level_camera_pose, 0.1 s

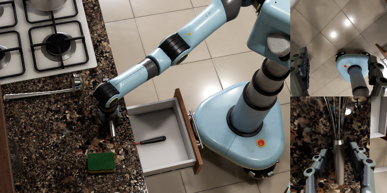R -25 1658 748, 6 100 8, 99 -7 15, 44. L 570 1703 406, 0 100 0, -86 0 51, 104. Camera 2103, 6 89 45, 100 -6 0
R494914437506600508599493515044 L643926351500600500414500551104

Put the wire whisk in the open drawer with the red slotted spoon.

R494914437506599508599493515044
